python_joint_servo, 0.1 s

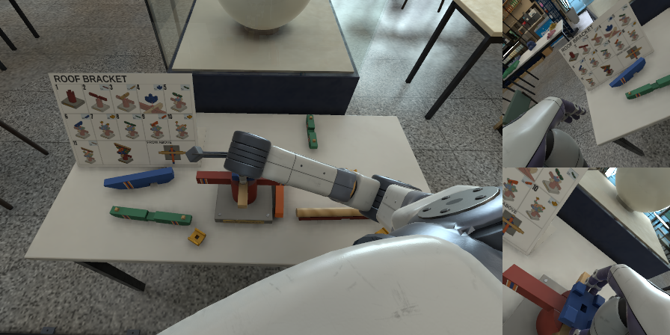R joints 22 34 -42 128 5 -109 74, 454 -194 900, 0 0 -100, 87 -50 0, 53, tips 15 13 124, 23 81 125, 6 81 125, -10 43 56, -22 41 51. L joints 93 95 -92 130 -101 55 -161, 429 350 1044, 0 0 -100, -94 34 0, 96, tips 15 12 123, 21 -106 124, 4 -106 125, -13 -107 122, -28 -104 102. Torso joints 735. Base. Camera 114 -34 1436, 51 -27 -82, -47 -88 0
right.servo_j([0.381, 0.588, -0.730, 2.235, 0.079, -1.903, 1.288])
right.gripper.move(0.053)
right.move_thumb(0.015, 0.013, 0.124)
right.move_index(0.023, 0.081, 0.125)
right.move_middle(0.006, 0.081, 0.125)
right.move_ring(-0.010, 0.043, 0.056)
right.move_little(-0.022, 0.041, 0.051)
left.servo_j([1.622, 1.655, -1.608, 2.262, -1.761, 0.963, -2.819])
left.gripper.move(0.096)
left.move_thumb(0.015, 0.012, 0.123)
left.move_index(0.021, -0.106, 0.124)
left.move_middle(0.004, -0.106, 0.125)
left.move_ring(-0.013, -0.107, 0.122)
left.move_little(-0.028, -0.104, 0.102)
torso.move(0.735)
base.move(0.000, 0.000, 0.000)

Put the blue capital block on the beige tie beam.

right.servo_j([0.372, 0.590, -0.734, 2.226, 0.072, -1.888, 1.291])
right.gripper.move(0.038)
right.move_thumb(0.016, 0.031, 0.121)
right.move_index(0.023, 0.071, 0.124)
right.move_middle(0.006, 0.073, 0.123)
right.move_ring(-0.011, 0.042, 0.056)
right.move_little(-0.021, 0.040, 0.052)
